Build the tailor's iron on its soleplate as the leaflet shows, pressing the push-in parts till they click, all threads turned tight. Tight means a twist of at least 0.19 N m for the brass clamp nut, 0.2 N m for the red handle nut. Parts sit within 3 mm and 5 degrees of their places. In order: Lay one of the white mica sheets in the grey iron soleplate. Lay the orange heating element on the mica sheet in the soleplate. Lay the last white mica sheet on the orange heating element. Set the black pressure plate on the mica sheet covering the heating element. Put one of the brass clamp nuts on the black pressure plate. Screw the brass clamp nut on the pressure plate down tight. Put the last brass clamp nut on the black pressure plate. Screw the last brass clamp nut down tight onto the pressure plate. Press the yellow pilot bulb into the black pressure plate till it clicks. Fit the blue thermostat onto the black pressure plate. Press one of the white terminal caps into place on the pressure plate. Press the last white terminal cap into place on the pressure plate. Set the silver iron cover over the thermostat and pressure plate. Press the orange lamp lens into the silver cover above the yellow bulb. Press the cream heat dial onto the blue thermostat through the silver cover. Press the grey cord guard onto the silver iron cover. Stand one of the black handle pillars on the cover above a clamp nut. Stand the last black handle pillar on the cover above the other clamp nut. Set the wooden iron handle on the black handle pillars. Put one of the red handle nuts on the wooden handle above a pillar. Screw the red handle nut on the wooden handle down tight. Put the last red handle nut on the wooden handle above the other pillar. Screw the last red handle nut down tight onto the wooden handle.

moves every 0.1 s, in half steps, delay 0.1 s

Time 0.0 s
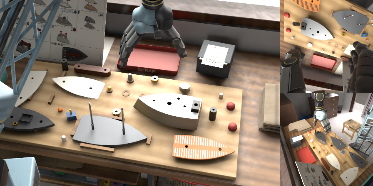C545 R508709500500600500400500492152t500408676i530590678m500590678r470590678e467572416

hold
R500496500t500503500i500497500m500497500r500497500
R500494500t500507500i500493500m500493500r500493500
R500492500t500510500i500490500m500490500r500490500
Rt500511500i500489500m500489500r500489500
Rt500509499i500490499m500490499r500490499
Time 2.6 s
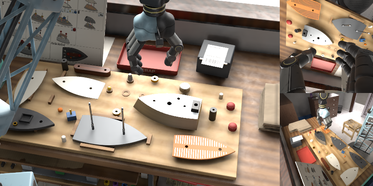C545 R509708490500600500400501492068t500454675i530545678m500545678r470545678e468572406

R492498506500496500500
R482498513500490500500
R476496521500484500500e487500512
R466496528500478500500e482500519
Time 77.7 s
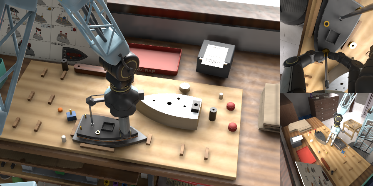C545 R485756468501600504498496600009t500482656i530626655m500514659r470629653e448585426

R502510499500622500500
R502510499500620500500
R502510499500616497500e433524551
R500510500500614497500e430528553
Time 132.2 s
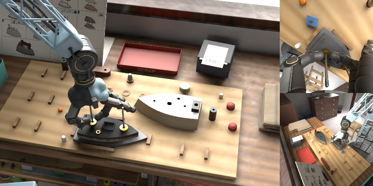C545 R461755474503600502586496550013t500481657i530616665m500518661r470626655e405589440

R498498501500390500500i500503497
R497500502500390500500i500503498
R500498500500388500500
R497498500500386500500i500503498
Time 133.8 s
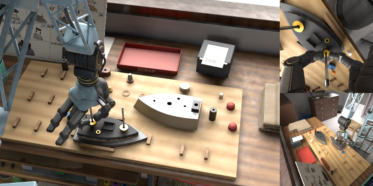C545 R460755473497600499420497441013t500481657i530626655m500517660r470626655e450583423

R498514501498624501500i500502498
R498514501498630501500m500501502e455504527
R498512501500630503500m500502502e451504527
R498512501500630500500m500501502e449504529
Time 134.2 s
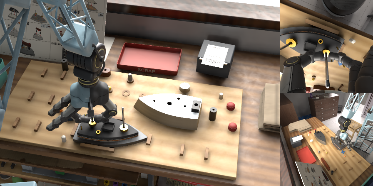C545 R460756474496600501400496504011t500482656i530627655m500516659r470626655e444583426

R498512501500632500500e449506529
R500512503500630500500e445508529
R501512502500628500500e443512531
R501512502500624500500e441514532
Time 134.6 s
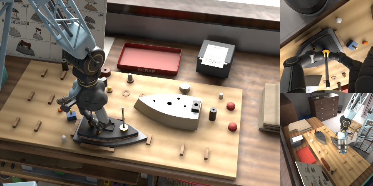C545 R461756474498600504440496580011t500481656i530627654m500516658r470626655e433583430

R501512502500622500500e439516531
R501512502500618500500e435520534
R501512502500616500500e434522535
R501512502500614500500e434524535
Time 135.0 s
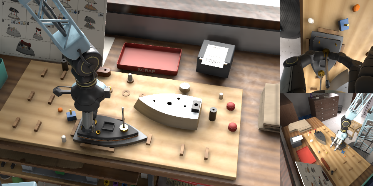C545 R461756474501600504518496598011t500481656i530627654m500516658r470626655e420585435

R501508502502612499500e431526532
R501504502500608497500
R501500502500582497500
R501498502500510500500
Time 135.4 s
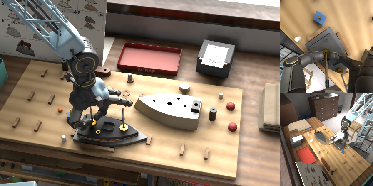C545 R461756473503600503580496559011t500481656i530627654m500515659r470626655e406589440

R501496502500440500500
R501496502502402499500
R497496502502394499500
R498498501500394500500e561482474
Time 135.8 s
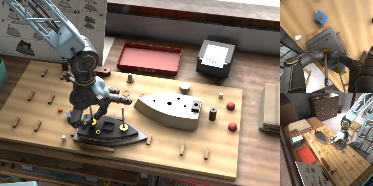C545 R461755474503600503565496576013t500481658i530627654m500517660r470626655e410587438

R500500500500390500500
R498500501500386500500
R497498500500384500500
R497500500500382500500
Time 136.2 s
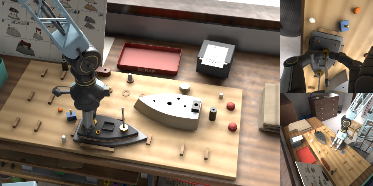C545 R461755474501600504493496600013t500480658i530627654m500517660r470626655e423583433

R497502500500378500500e560496480
R499500498501376502500
R499498498500376503500
R500498497500376500500e551500481
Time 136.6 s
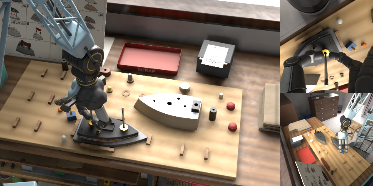C545 R460755474498600503421496561013t500480658i530627654m500517660r470626655e435582428

R500500497500374500500
R499504498500374500500
R502510499500376500500e547512492
R502516499500386500500e540514497
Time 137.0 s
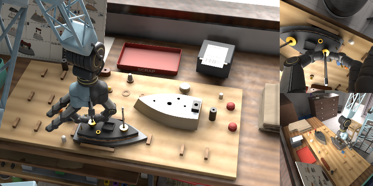C545 R460755473496600500403496477013t500480658i530627654m500517660r470626655e445583425

R499514498500428500500e526512501
Re514510505
R499512498t500498502m500502502
hold
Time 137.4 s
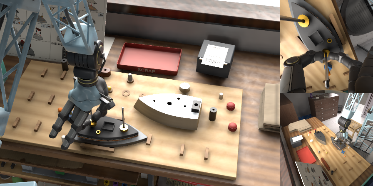C545 R460756473498600498429497430011t500482656i530627654m500516659r470626655e451584424

hold
R499512498498532501500
R497512500498580501500t500497503
R497512500498616501500e461502522
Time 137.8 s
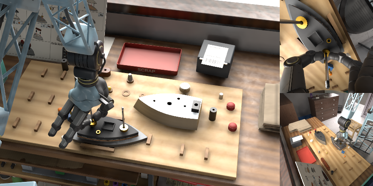C545 R460756473497600499420497440011t500482656i530627654m500516658r470626655e450584424

R497512500500630500500e454502525
R498512501500630500500e452502526
R498512501500630503500e453504528
R498512501500630503500e451506527
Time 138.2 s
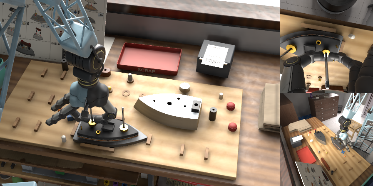C545 R460756474497600502402497521011t500482656i530627654m500516658r470626655e442583427

R500512503500632500500e449508529
R501512502500630500500e445510529
R501512502500626500500e443512531
R501512502500622500500e441514532
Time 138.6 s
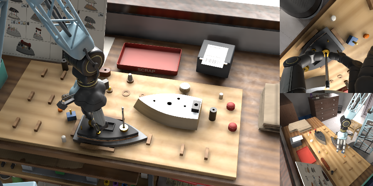C545 R461756474499600504454495589011t500481656i530627654m500516658r470626655e431583431

R501512502500620500500e440516533
R501512502500618500500e437520533
R501512502500614500500e434524532
R501510502500610500500e434526532
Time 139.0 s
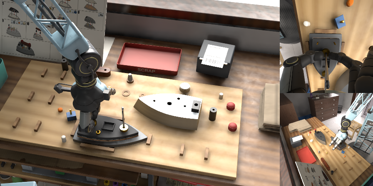C545 R461756474501600504533496594011t500481656i530627654m500516658r470626655e419585436

R501508502502608499500e431526532
R502504499500606497500e429526529
R501500502500570497500
R500496503500494500500
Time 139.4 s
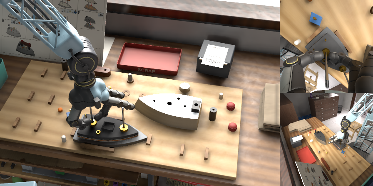C545 R461756473504600502587496550012t500481656i530627654m500516659r470626655e405590441

R501496502500428500500
R501496502502400499500
R498498501502396499500e561478474
R498498501500392500500
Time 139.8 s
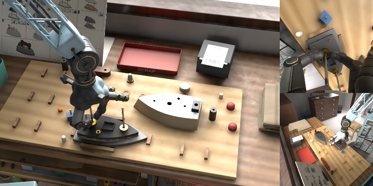C545 R461755474503600504555495584015t500480658i530627654m500518661r470626655e410587438

R498500501500388500500
R498500501500386500500
R499500498500384500500
R497500500500380500500
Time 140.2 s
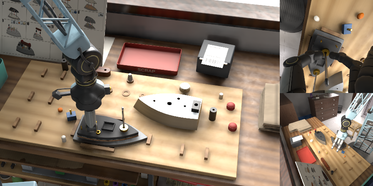C545 R460755474500600504480496598015t500479659i530627654m500518661r470626655e423584433

R499500498501378502500e559496478
R499500498501376502500
R499500498500376500500
R499500498500374500500
